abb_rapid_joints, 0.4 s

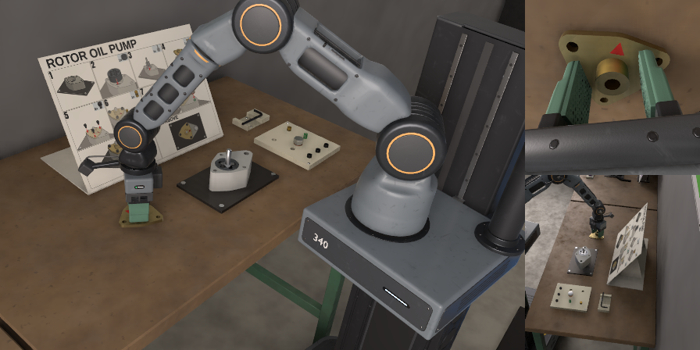R joints 55 53 92 0 35 -27, 347 -402 22, 0 0 -100, -47 -89 0, 46. Torso joints 591. Base. Camera 832 405 737, -61 -58 -55, -74 66 11
MoveAbsJ [54.5,52.9,92.3,0.1,34.6,-26.9], vmax, fine, tool0;
g_MoveTo 46.4;
Set_torso [591.4];
Set_base [0.0,0.0,0.0];

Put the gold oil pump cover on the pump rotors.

g_MoveTo 0.0;
